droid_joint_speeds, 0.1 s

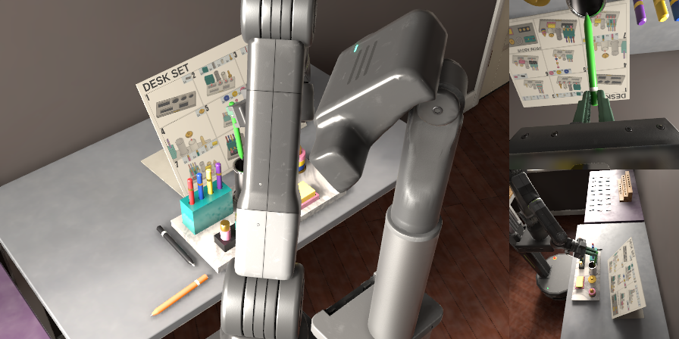R joints 47 33 96 85 38 67, 522 -297 1063, 85 0 -53, 0 100 0, 11. Torso joints 528. Base. Camera -417 381 1926, 59 -45 -67, -62 -78 -2

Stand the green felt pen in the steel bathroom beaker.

[0.05, 0.02, 0.06, 0.07, 0.03, -0.12, 1.00, 0.000, 0.000, 0.000, 0.00]
